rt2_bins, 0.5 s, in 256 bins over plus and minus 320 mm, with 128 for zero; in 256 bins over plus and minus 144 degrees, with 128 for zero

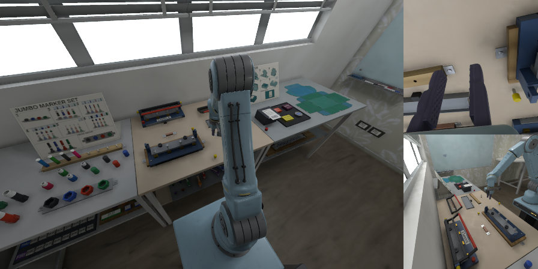R 499 -137 102, -1 1 -100, 0 100 1, 29. Head -23 46. Camera 14 152 669, 64 -28 -72, -40 -92 0

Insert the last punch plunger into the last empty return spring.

0 119 75 127 128 128 128 151 128 128
